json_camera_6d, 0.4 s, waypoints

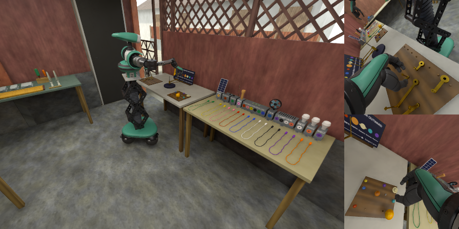R 87 -473 1881, 1 85 52, 91 -23 36, 20, tips 15 22 125, 15 72 125, 6 43 74, -10 40 66, -21 39 60. L -421 -671 2518, -1 88 47, -41 -43 80, 29, tips 15 -25 124, 24 -69 125, 6 -69 125, -10 -40 66, -21 -39 59. Base. Camera 1659, -1 -85 -53
{"right": {"position": [0.087, -0.473, 1.881], "rotation": [-0.422, -0.471, 0.775, 0.907, -0.227, 0.356], "gripper": 0.020, "thumb": [0.015, 0.022, 0.125], "index": [0.015, 0.072, 0.125], "middle": [0.006, 0.043, 0.074], "ring": [-0.010, 0.040, 0.066], "little": [-0.021, 0.039, 0.060]}, "left": {"position": [-0.421, -0.671, 2.518], "rotation": [-0.911, 0.190, -0.367, -0.413, -0.432, 0.802], "gripper": 0.029, "thumb": [0.015, -0.025, 0.124], "index": [0.024, -0.069, 0.125], "middle": [0.006, -0.069, 0.125], "ring": [-0.010, -0.040, 0.066], "little": [-0.021, -0.039, 0.059]}, "base": [0.000, 0.000, 0.000]}

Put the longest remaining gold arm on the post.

{"right": {"position": [0.087, -0.473, 1.882], "rotation": [-0.422, -0.471, 0.775, 0.907, -0.226, 0.356], "gripper": 0.020, "thumb": [0.015, 0.023, 0.125], "index": [0.015, 0.072, 0.126], "middle": [0.006, 0.043, 0.075], "ring": [-0.010, 0.041, 0.065], "little": [-0.021, 0.039, 0.059]}, "left": {"position": [-0.431, -0.618, 2.563], "rotation": [-0.904, 0.205, -0.374, -0.427, -0.428, 0.796], "gripper": 0.029, "thumb": [0.015, -0.026, 0.124], "index": [0.024, -0.068, 0.125], "middle": [0.007, -0.068, 0.125], "ring": [-0.010, -0.040, 0.066], "little": [-0.022, -0.039, 0.059]}, "base": [0.000, 0.000, 0.000]}
